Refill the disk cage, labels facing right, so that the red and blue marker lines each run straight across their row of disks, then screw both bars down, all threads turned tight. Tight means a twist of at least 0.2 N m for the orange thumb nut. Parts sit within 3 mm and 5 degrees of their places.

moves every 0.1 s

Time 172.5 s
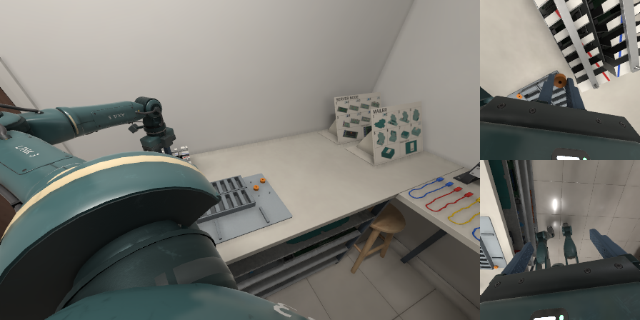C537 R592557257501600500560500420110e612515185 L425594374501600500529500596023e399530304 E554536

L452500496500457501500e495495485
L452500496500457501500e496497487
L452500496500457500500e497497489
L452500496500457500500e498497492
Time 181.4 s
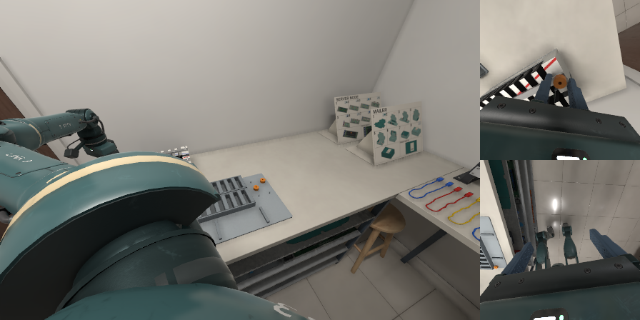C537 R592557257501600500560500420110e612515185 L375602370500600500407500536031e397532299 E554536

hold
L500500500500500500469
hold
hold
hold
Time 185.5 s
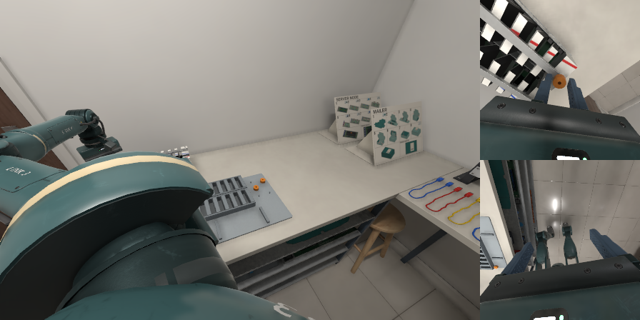C537 R592557257501600500560500420110e612515185 L375602370500600500447500415031e396540298 E554536

L500500500500447500500e500499499
L500500500500446500500
L500500500500446500500e500500499
L500500500500446500500
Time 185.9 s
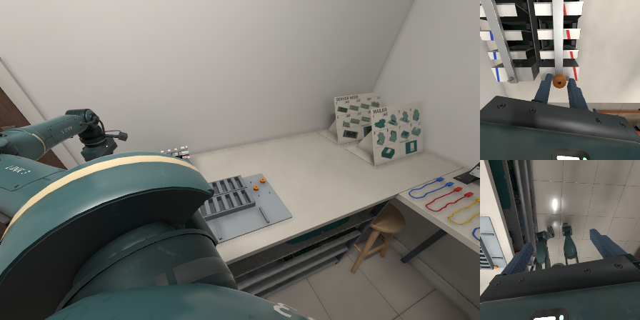C537 R592557257501600500560500420110e612515185 L375602370500600500523500403031e396539298 E554536

L500500500500447500500
L500500500500446500500e500499500
L500500500500446500500
L500499500500446500500e500499499
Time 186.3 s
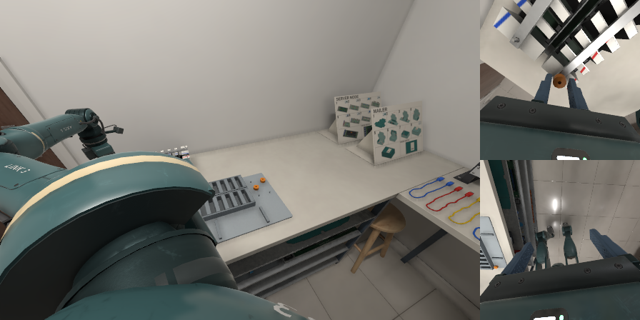C537 R592557257501600500560500420110e612514185 L375601370500600500586500449031e396538298 E554536

L500499500500446500500
L500500500500446500500
L500501500500447500500e500499500
L500500500500447500500
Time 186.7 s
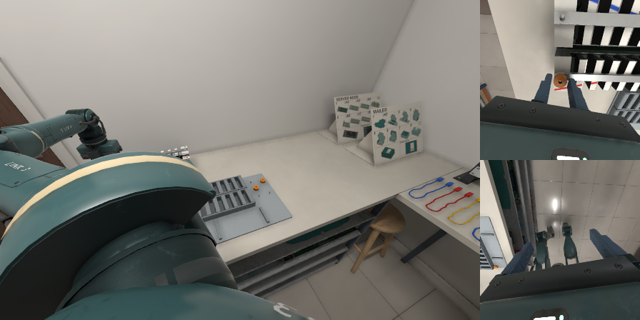C537 R592557257501600500560500420110e612515185 L375602370500600500596500527031e396537298 E554536

L500500500500447500500e500499501
L500500500500446500500
L500500500500446500500
L500500500500446500500e500498501
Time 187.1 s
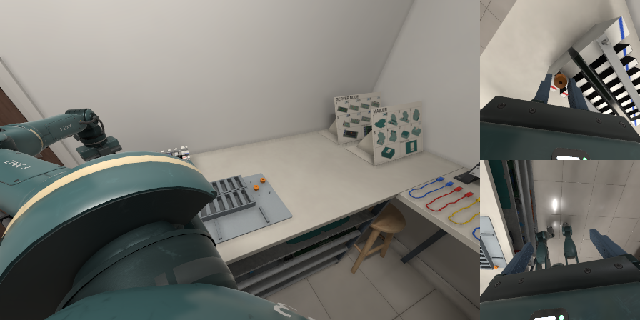C537 R592557257501600500560500420110e612514185 L375602370500600500547500588031e396536298 E554536

L500500500500447500500
L500500500500447500500
L500500500500446500500e500499501
L500500500500446500500
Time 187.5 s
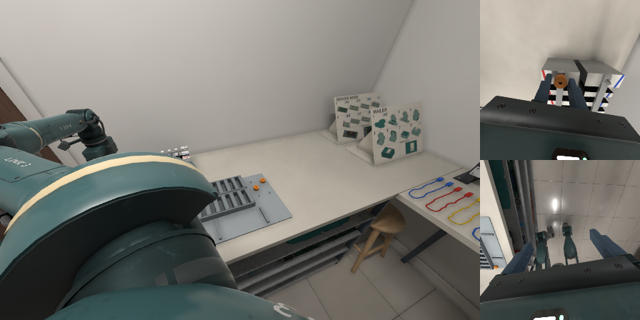C537 R592557257501600500560500420110e612515185 L375602370500600500469500595031e396535298 E554536

L500500500500446500500
L500500500500447500500
L500499500500450499500e500499502
L500499500500468499500
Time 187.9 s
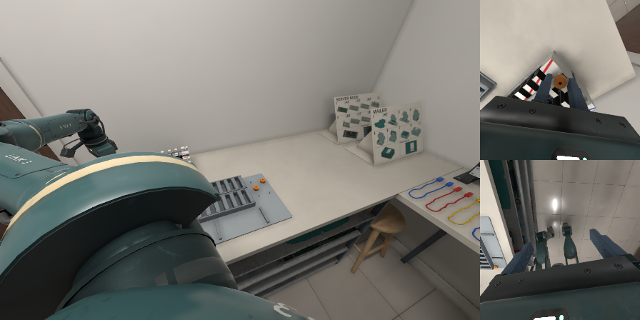C537 R592557257501600500560500420110e612515185 L375602370500600500411500546031e396533299 E554536

L500500500500488500500
hold
hold
L500501501
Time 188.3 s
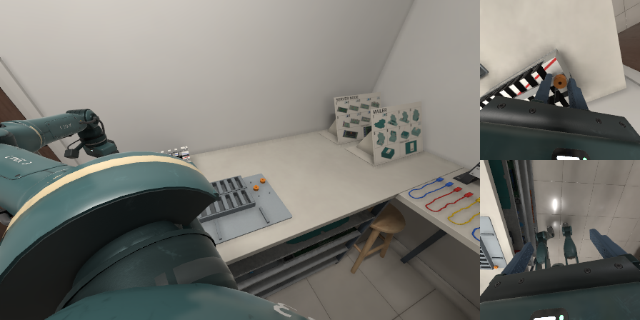C537 R592558257501600500560500420110e612515185 L375602370500600500407500536031e397534298 E554536

L500502501500500500469
hold
hold
hold
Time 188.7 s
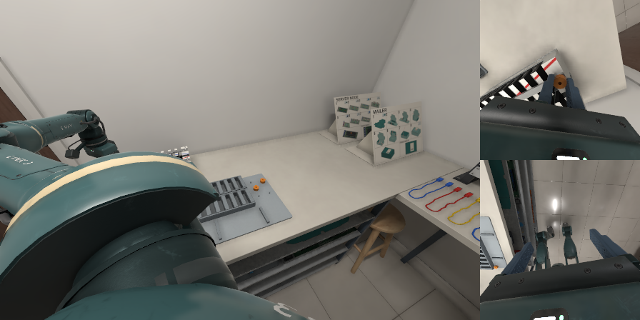C537 R592558257501600500560500420110e612515185 L375602370500600500407500536023e397534299 E554536

L500500500500504500500
L500500500500523500500
L500500500500543500500
L500500500500552500500e499506500
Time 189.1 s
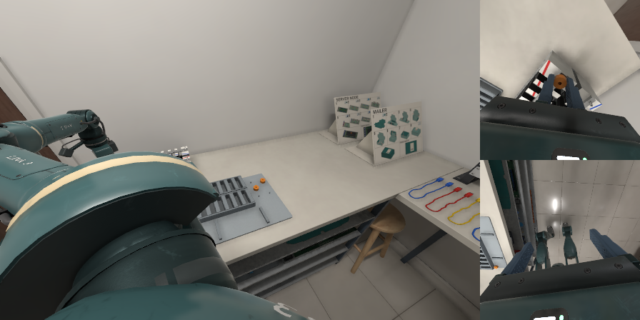C537 R592558257501600500560500420110e612515185 L375603370500600500423500564023e397534299 E554536

L500500500500553500500
L500500500500554500500
L500500500500554500500
L500500500500554500500e499506500
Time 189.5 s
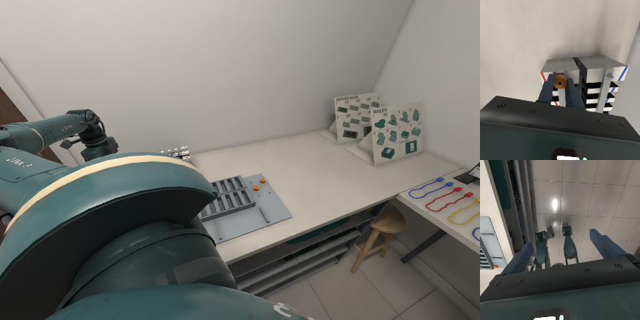C537 R592557257501600500560500420110e612515185 L375602370500600500493500600023e396535299 E554536

L500500500500554500500
L500500500500554500500
L500500500500554500500e500503499
L500500500500553500500
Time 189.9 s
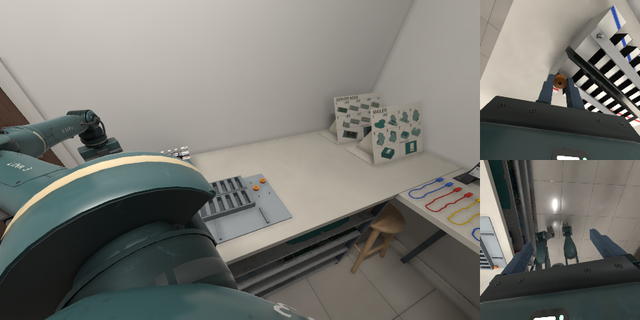C537 R592558257500600500560500420110e612514185 L375602370500600500574500567023e396537298 E554536

L500500500500553500500
L500500500500554500500e500502498
L500500500500554500500
L500500500500554500500e500503498
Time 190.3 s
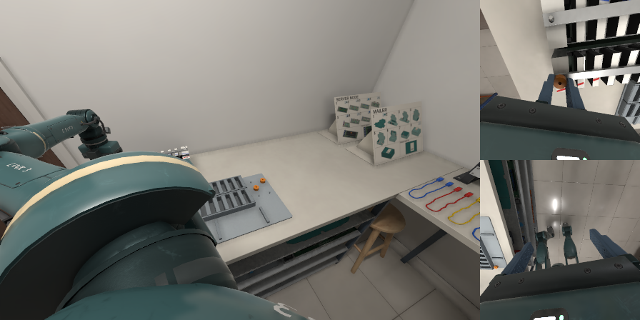C537 R592557257501600500560500420110e612515185 L375602370500600500600500502023e396538298 E554536

L500500500500553500500
L500500500500554500500
L500500500500555500500e499505499
L500500500500554500500
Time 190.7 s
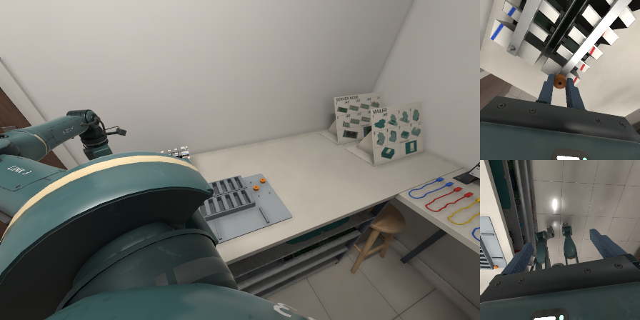C537 R592558257501600500560500420110e612515185 L375603370500600500563500423023e396540298 E554536

L500500500500553500500
L500500500500554500500
L500500500500554500500e500502499
L500500500500553500500
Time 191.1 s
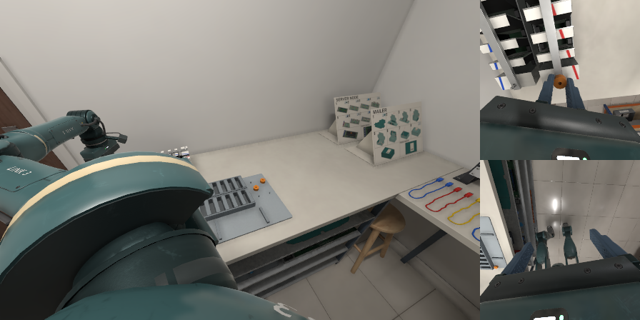C537 R592557257500600500560500420110e612514185 L375602370500600500488500401023e396539298 E554536

L500500500500554500500
L500500500500554500500e499503500
L500500500500550500500
L500500500500532500500
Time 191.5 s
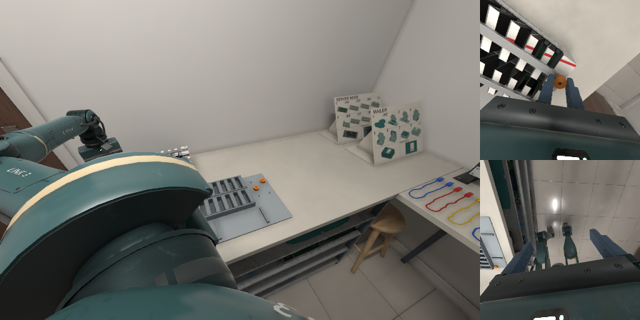C537 R592557257501600500560500420110e612515185 L375602370500600500424500435023e396540298 E554536

L500500500500511500510
L500500500500502500508
hold
hold
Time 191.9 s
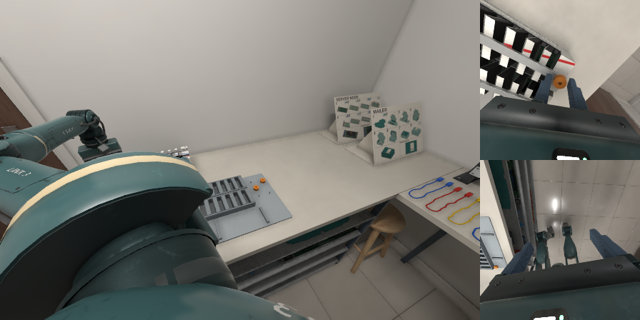C537 R592557257501600500560500420110e612515185 L375602370500600500421500438031e396540298 E554536

L500500500500496500500
L500500500500477500500
L500500500500457500500e499502501
L500500500500448500500
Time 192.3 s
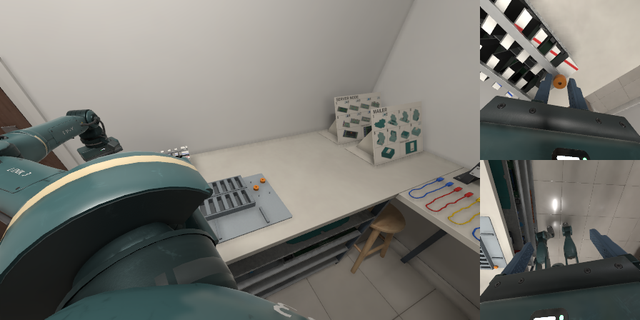C537 R592557257501600500560500420110e612515185 L375602370500600500454500411031e396540298 E554536

L500500500500447500500
L500500500500447500500
L500499500500446500500e500499500
L500500500500446500500
